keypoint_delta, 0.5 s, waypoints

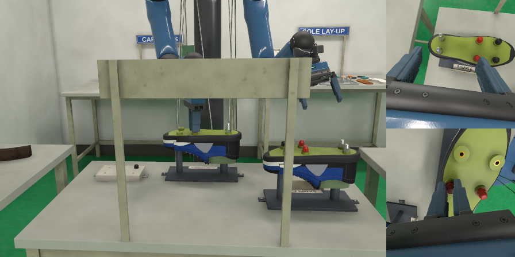R 0 334 1262, 0 100 0, -32 0 95, 14. L 391 219 1125, 14 77 -63, -98 21 5, 94. Base. Camera 1304, 0 26 97, 100 2 0

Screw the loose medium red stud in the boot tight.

R499500501470501511530501488 L500500500 B500500500
